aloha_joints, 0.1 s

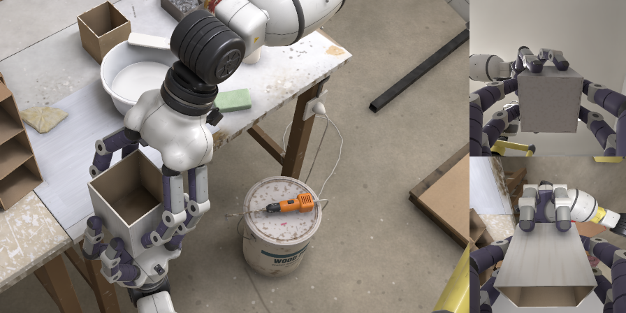R joints 112 10 -97 90 -69 61 91, 657 193 1071, 10 44 -89, -98 22 0, 107, tips 30 -69 234, 29 64 234, -29 64 234, -29 -68 235. L joints 27 14 -43 75 27 92 -112, 660 192 1044, 0 0 100, 23 97 0, 116, tips 29 73 235, 29 -68 235, -29 -67 235, -29 68 234. Torso joints 576. Camera 245 598 2086, 27 -49 -83, -82 -57 6
[0.466, 0.237, -0.747, 1.317, 0.477, 1.611, -1.962, 0.57, 0.029, 0.073, 0.235, 0.029, -0.068, 0.235, -0.029, -0.067, 0.235, -0.029, 0.068, 0.234, 1.952, 0.178, -1.688, 1.574, -1.203, 1.058, 1.589, 0.53, 0.030, -0.069, 0.234, 0.029, 0.064, 0.234, -0.029, 0.064, 0.234, -0.029, -0.068, 0.235, 0.576]

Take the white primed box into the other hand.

[0.465, 0.239, -0.747, 1.320, 0.476, 1.608, -1.963, 0.49, 0.029, 0.066, 0.235, 0.029, -0.057, 0.235, -0.029, -0.062, 0.235, -0.029, 0.070, 0.234, 1.953, 0.178, -1.688, 1.574, -1.202, 1.058, 1.590, 0.46, 0.030, -0.056, 0.234, 0.029, 0.042, 0.232, -0.029, 0.043, 0.232, -0.029, -0.045, 0.233, 0.576]
